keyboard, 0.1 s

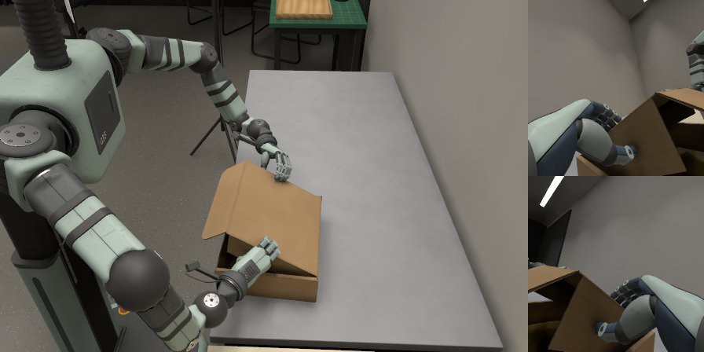R -18 770 694, 12 50 86, 79 -57 23, 41, tips 12 12 104, 17 65 105, 3 66 105, -11 67 101. L 18 771 952, -13 51 -85, -69 57 45, 41, tips 12 -12 105, 18 -66 105, 3 -66 105, -10 -67 103. Base. Camera 1702, 0 63 78, 100 0 0

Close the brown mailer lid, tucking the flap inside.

R> a1 f2 l1 x4 L> a1 f2 l1 x3 ring -1 0 -1
